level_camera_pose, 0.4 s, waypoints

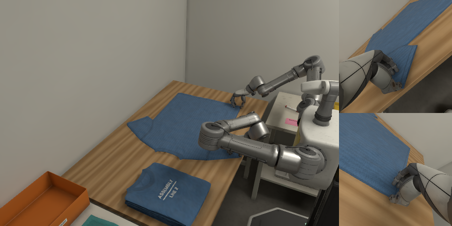R 477 1057 1751, 0 100 1, -90 -1 44, 29, tips 15 28 134, 25 73 135, 7 74 135, -11 74 131. L 369 1057 1247, -1 100 1, 81 1 -59, 31, tips 15 -27 134, 25 -74 135, 6 -74 135, -11 -74 131. Base. Camera 1073, 0 54 84, 100 1 0
R619764688500600501410499544029t500500500i500500500m500500500r500500500 L592764562499600501581501441031t500500500i500500500m500500500r500500500 B500500500

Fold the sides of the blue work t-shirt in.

R618765688500600500410500544000t504537486i498479493m499489497r500494500 L591765562500600500581500442000t505459484i498523493m500513495r500506500 B500499499
